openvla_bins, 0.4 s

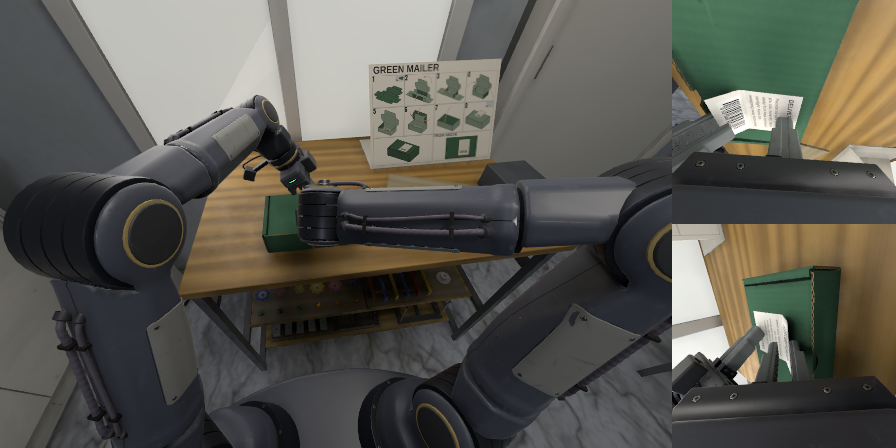R -38 -20 554, -10 -4 99, 9 99 5, 14. L -45 -71 612, 47 54 70, -13 -74 66, 0. Base. Camera 486, 0 -67 -74

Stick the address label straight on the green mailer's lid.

141 134 98 121 128 128 32 128 128 127 128 128 128 0 128 128 128
